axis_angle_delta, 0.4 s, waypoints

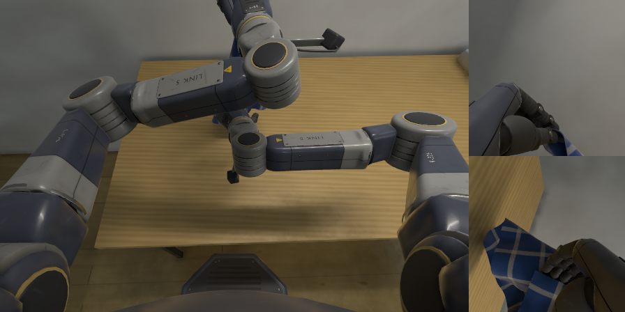R 524 -25 988, 73 -46 -50, 53 85 -1, 56, tips 15 11 124, 21 82 125, 4 82 125, -12 83 122, -28 85 109. L 573 -21 1233, 78 13 -61, -59 -17 -79, 0, tips 15 -44 125, 22 -54 127, 4 -48 125, -12 -47 122, -28 -49 109. Base. Head 0 60. Camera 101 0 1479, 49 0 -87, 0 -100 0

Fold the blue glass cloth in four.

right position: 0.8 0.1 -0.1; gripper: 5.6; thumb: 0.0 0.0 0.0; index: 0.0 0.0 0.0; middle: 0.0 0.0 0.0; ring: 0.0 0.0 0.0; little: 0.0 0.0 0.0
left position: 0.0 0.0 0.0; rotation: 0.57 -0.65 0.50 0.1; thumb: 0.6 -4.3 -2.4; index: -0.4 2.5 -1.2; middle: 0.1 1.1 -0.7; ring: 0.0 -0.1 0.0; little: 0.0 -0.1 0.0
base: 0.0 0.0 0.0
head: -0.1 0.0
